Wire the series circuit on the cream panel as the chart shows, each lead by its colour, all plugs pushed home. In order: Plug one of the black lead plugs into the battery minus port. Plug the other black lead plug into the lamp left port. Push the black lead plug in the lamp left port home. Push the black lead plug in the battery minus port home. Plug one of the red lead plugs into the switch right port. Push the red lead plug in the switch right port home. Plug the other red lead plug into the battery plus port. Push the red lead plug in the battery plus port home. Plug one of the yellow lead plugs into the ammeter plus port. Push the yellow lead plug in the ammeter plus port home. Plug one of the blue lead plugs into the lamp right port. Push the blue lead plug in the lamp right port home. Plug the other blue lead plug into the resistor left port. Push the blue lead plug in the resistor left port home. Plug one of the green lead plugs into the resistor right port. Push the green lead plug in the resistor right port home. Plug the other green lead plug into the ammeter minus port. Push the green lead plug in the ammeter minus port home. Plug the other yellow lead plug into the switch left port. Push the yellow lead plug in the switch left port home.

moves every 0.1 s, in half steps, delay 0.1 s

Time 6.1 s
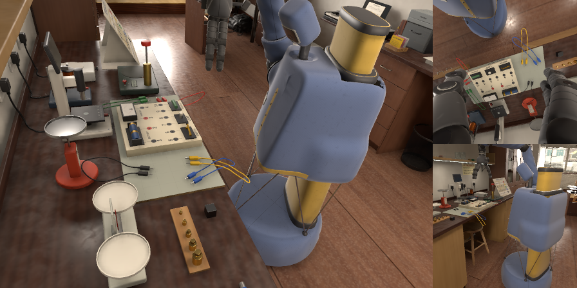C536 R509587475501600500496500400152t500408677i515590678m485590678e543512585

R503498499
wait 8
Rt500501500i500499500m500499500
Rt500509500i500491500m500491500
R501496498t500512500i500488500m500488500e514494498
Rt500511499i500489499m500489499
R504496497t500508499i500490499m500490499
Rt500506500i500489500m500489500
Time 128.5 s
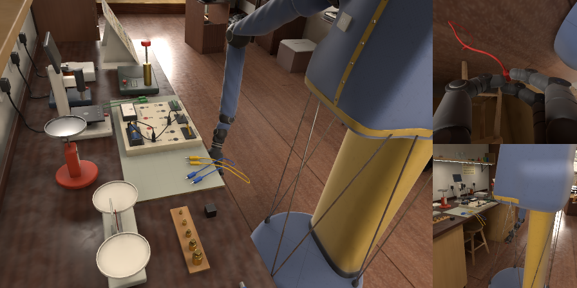C536 R518793560482581445577476440000t500490659i515517660m485502658e540610615

R502456499e503466495
R500454500e503462497
R500454500e503464495
R500450500e501460498
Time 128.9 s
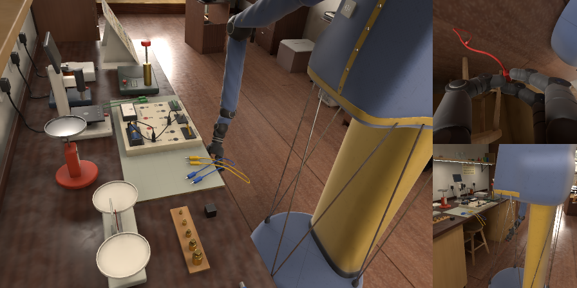C536 R518784560482581445577476440000t500490659i515517660m485502658e540601615

R502450499e499458498
R502454499e501462496
R501454498e501462496
R500452500e501462498
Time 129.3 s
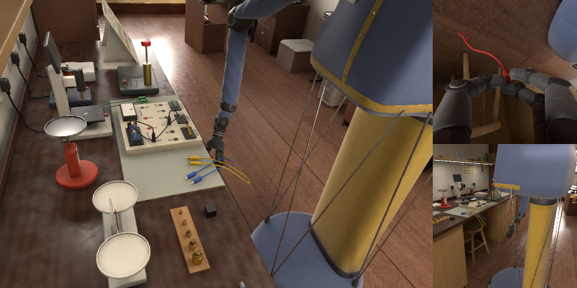C536 R518775560482581445577476440000t500490659i515517660m485502658e540592615

R500454500e501464498
R502454499e501464498
R501454498e503464497
R502454499e503462497
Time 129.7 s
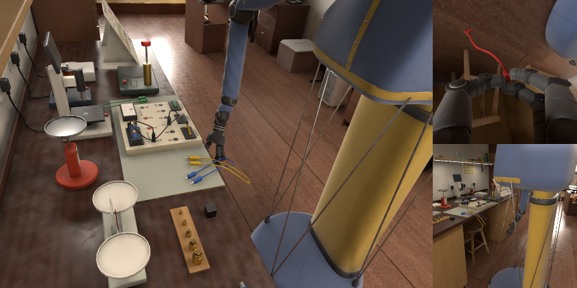C536 R518766559482581445577476440000t500490659i515517660m485502658e540583615

R502454499e501464496
R500454500e501464496
R499454498e501464496
R502458499e502466493
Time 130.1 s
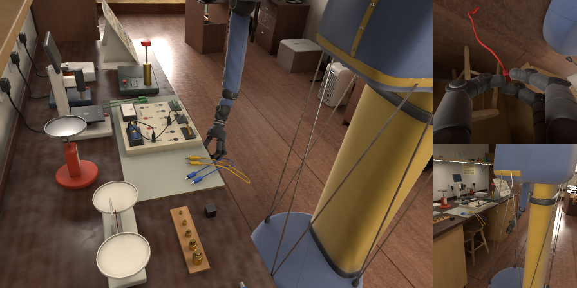C536 R518757560482581445577476440000t500490659i515517660m485502658e540574615

R502464499e503472489
R502472499e504480491
R501478498i500490495m500497498e502486493
R502484499t500507496e501492498
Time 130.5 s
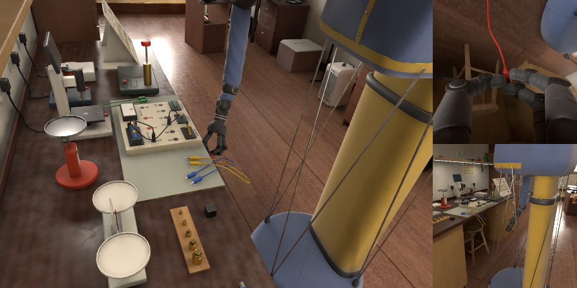C536 R518750559482581445577476440000t500490659i515517660m485502658e540568614

R500488500
hold
hold
hold
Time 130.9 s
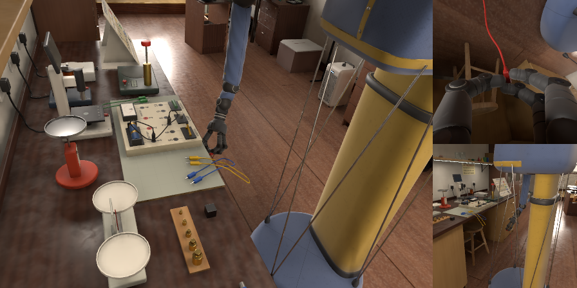C536 R518749559482581445577476440000t500490659i515517660m485502658e540567614

hold
hold
hold
hold
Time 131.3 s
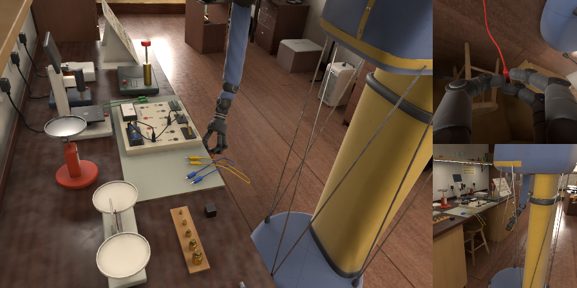C536 R518749559482581445577476440000t500490659i515517660m485502658e540567614

hold
hold
hold
hold
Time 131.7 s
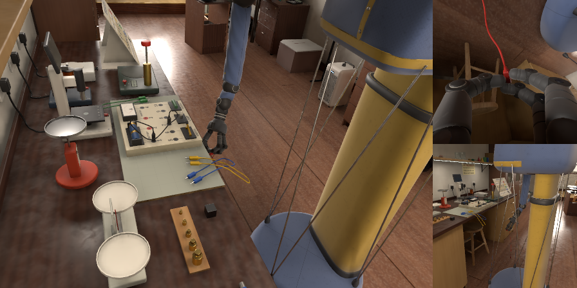C536 R518749559482581445577476440000t500490659i515517660m485502658e540567614

hold
hold
hold
hold
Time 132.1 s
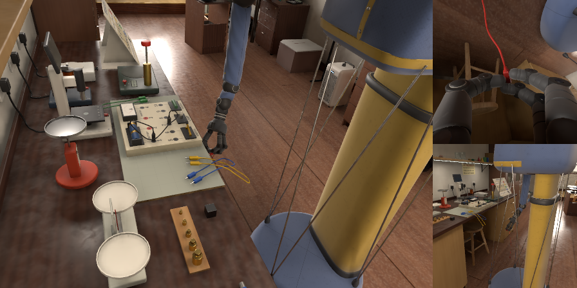C536 R518749559482581445577476440000t500490659i515517660m485502658e540567614

hold
hold
hold
hold
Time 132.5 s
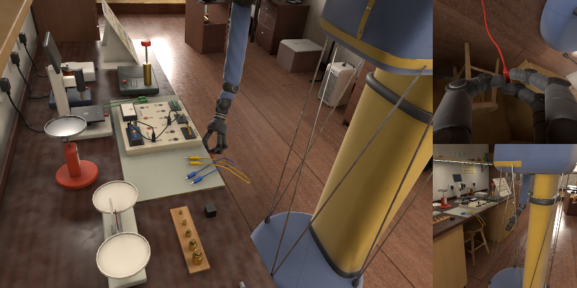C536 R518749559482581445577476440000t500490659i515517660m485502658e540567614

hold
hold
hold
hold
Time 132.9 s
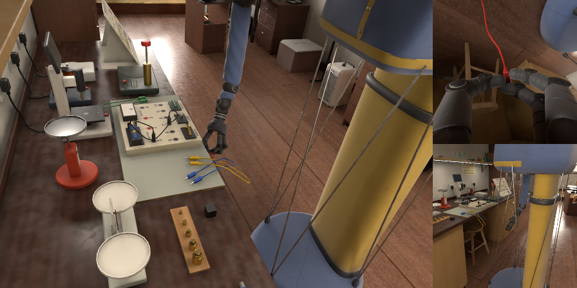C536 R518749559482581445577476440000t500490659i515517660m485502658e540567614

hold
hold
hold
hold
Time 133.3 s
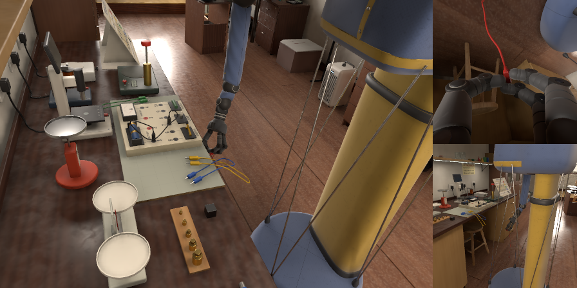C536 R518749559482581445577476440000t500490659i515517660m485502658e540567614

hold
hold
hold
hold
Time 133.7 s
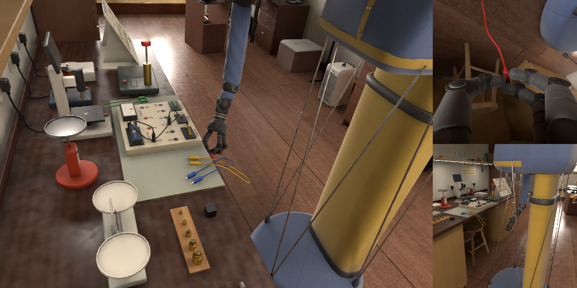C536 R518749559482581445577476440000t500490659i515517660m485502658e540567614

hold
hold
hold
hold
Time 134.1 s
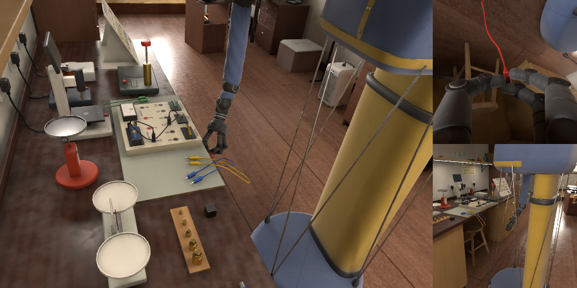C536 R518749559482581445577476440000t500490659i515517660m485502658e540567614

hold
hold
hold
R502486499500504500500
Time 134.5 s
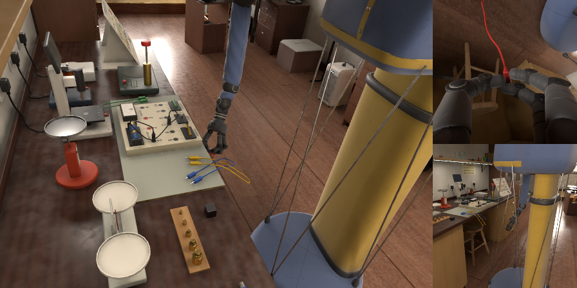C536 R518749559482581445577476440000t500490659i515517660m485502658e540567614

R502472499500506500500
R500450500
R499430496i500489494m500497498
R499406496500496500500
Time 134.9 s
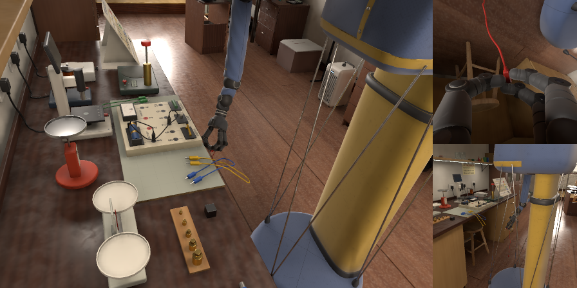C536 R518740559480581445575477438000t500490659i515517660m485502658e540559620

R498388492498492501500i500490495e511412561
R495380489498490501500t500509495i500489494m500496498e515404562
R496380487498490499500t500510494i500488494m500495497e511408553
R496382485498486499500t500512493i500487493m500494496e506408544
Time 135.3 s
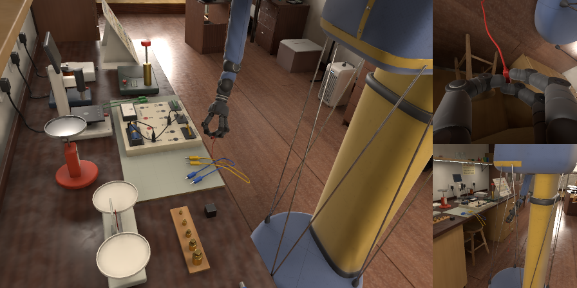C536 R517717557483581444578477442000t500490660i515517660m485501658e542539633

R496384485498484499500t500513491i500485492m500493495e511412540
R495386481498484501500t500515490i500484491m500492494e519416538
R496386478498480501500i500483490e522422535
R495388474498472499500t500516489m500491494
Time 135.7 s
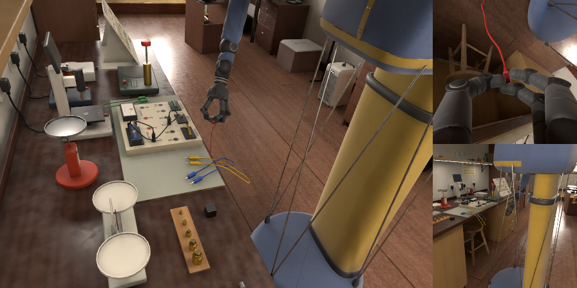C536 R516693554489581442585477452000t500490660i515517660m485501658e546520642

R494388464499464498500
R494390454499452498500
R495392445499442498500
R494394441499436498500
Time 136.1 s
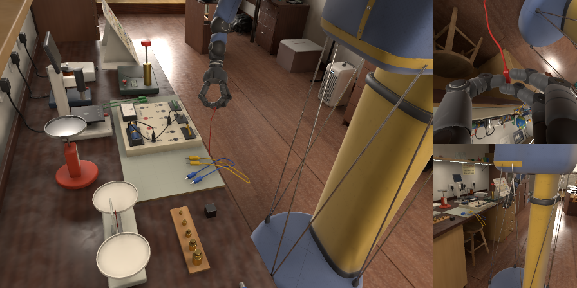C536 R515671546508581442595477480000t500490660i515517660m485500658e548509645

R498396438499436498500e449472479
R502396439499438498500
R504392439502440499500
R505390436502442499500
